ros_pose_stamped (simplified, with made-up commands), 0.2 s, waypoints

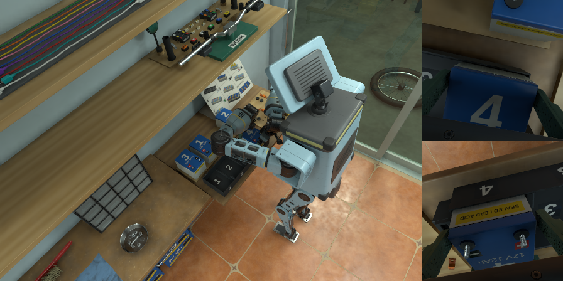R 283 39 93, 38 1 -92, -1 100 1, 107. L 404 38 92, 21 0 -98, 0 -100 0, 106. Base. Camera -287 895 1474, 47 -39 -79, -76 -64 -14
right_pose: {position: {x: 0.2828, y: 0.0386, z: 0.0933}, orientation: {x: -0.004, y: 0.981, z: 0.004, w: 0.195}}
right_gripper: {position: 0.1071}
left_pose: {position: {x: 0.4036, y: 0.0385, z: 0.0920}, orientation: {x: -0.994, y: 0.001, z: -0.107, w: 0.002}}
left_gripper: {position: 0.1058}
base: {forward: 0.0000, left: 0.0000, turn_left: 0.000}

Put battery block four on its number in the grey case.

right_pose: {position: {x: 0.2817, y: 0.0381, z: 0.0920}, orientation: {x: -0.004, y: 0.982, z: 0.003, w: 0.190}}
right_gripper: {position: 0.1100}
left_pose: {position: {x: 0.4019, y: 0.0394, z: 0.0900}, orientation: {x: -0.995, y: 0.001, z: -0.101, w: 0.000}}
left_gripper: {position: 0.1100}
base: {forward: 0.0000, left: 0.0003, turn_left: 0.000}
